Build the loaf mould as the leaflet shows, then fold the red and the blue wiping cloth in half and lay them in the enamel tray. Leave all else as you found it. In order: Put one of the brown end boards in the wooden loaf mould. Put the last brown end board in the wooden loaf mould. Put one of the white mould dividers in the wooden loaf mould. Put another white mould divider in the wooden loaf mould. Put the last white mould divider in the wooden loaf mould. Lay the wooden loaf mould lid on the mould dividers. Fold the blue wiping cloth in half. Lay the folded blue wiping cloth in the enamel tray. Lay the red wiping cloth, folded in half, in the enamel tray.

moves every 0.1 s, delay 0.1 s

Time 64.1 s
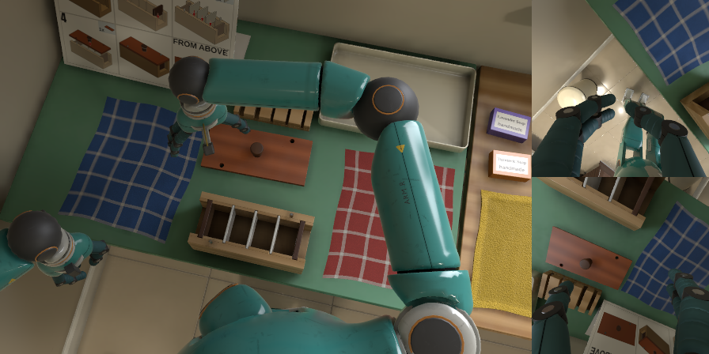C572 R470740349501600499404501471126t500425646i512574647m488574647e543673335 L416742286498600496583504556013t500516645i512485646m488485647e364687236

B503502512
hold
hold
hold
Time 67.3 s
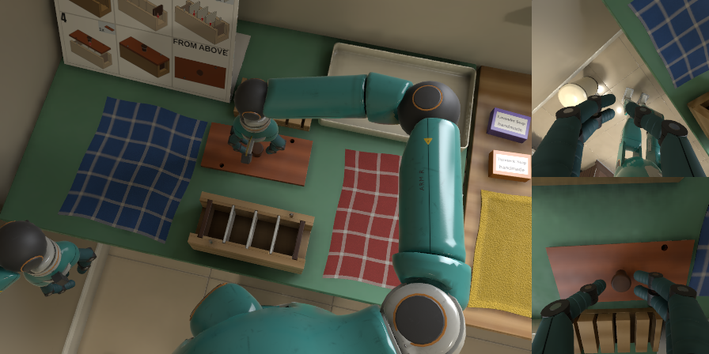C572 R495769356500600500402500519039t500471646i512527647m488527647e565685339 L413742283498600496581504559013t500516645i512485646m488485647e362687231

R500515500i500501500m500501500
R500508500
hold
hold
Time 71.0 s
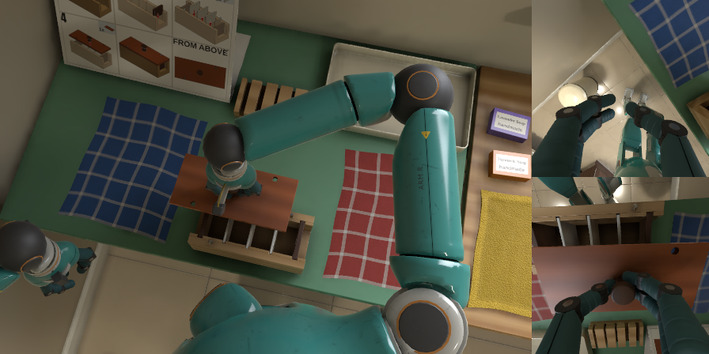C572 R486746324500600500402500521010t500486645i512511645m488516647e558672339 L413742283498600496581504559013t500516645i512485646m488485647e362687231

R496498489
R499500496499500501500
hold
hold
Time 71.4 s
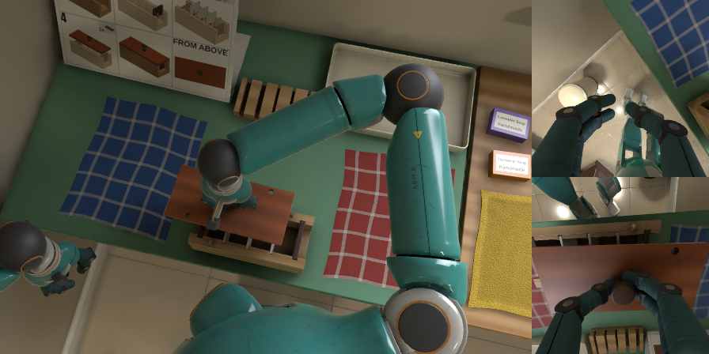C572 R484746318499600500403500522010t500486645i512511645m488516647e554672340 L413742283498600496581504559013t500516645i512485646m488485647e362687231

hold
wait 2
R507499493501499500500
R515498485
R521498479502498501500
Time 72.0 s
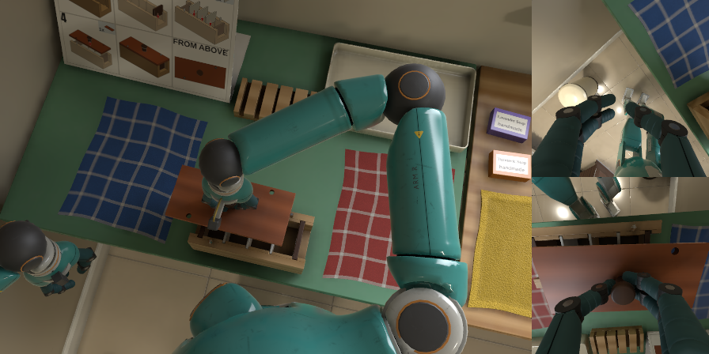C572 R485746317499600500402499522010t500486645i512511645m488516647e555672340 L413742283498600496581504559013t500516645i512485646m488485647e362687231

R522499477502498501500
R518503481501498501500
R511505488
R505504495
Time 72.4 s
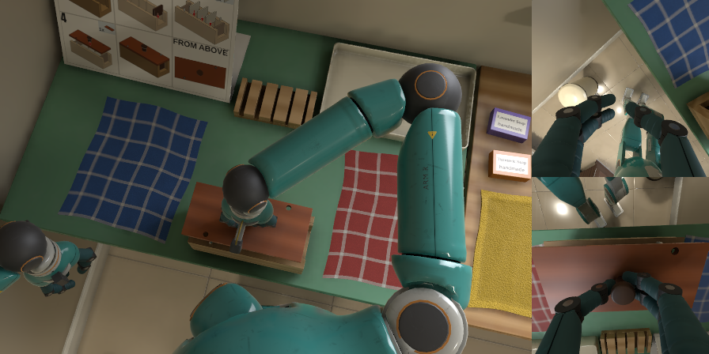C572 R493746308498600502402497519010t500486645i512511645m488516647e561672339 L413742283498600496581504559013t500516645i512485646m488485647e362687231

R502501499
hold
hold
R500500500i500488495m500480491
R500502500
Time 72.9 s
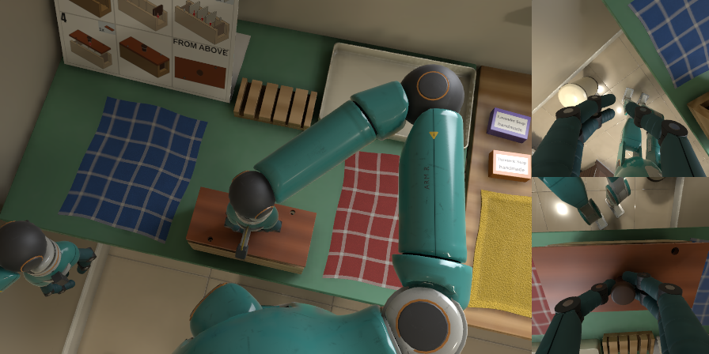C572 R495748307497600502402497519010t500486645i512511645m488516647e561673339 L413742283498600496581504559013t500516645i512485646m488485647e362687231

R500504500501500500500
R500505500
R500505500
R500505500
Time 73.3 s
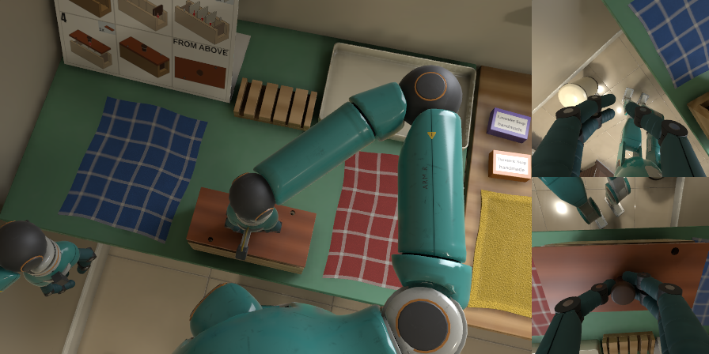C572 R495749307498600503402497519010t500486645i512511645m488516647e561674339 L413742283498600496581504559013t500516645i512485646m488485647e362687231

R500505500
R500506500
R500506500
R500505499
